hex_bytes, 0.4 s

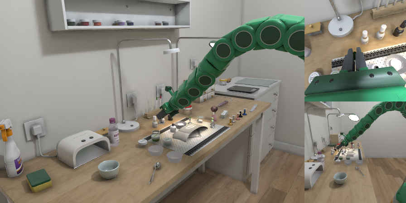R 26 413 1183, -53 64 55, 72 -1 70, 10. Camera 511, -1 27 96, 100 4 0

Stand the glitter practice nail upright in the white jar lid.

78970C9D6800800800E9C
